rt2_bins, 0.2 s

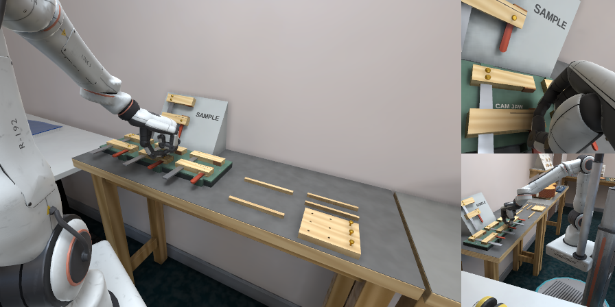R 430 317 41, 9 -2 -100, 97 -21 9, 0, tips 24 57 154, 27 73 156, 9 64 89, -15 61 80, -31 59 72. Base. Camera 95 -330 392, 65 63 -42, 72 -69 6

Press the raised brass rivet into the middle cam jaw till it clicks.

0 128 128 139 128 128 128 255 128 128 128 128 128 128 128 128 128 128 128 128 128 128 128 128 128 128
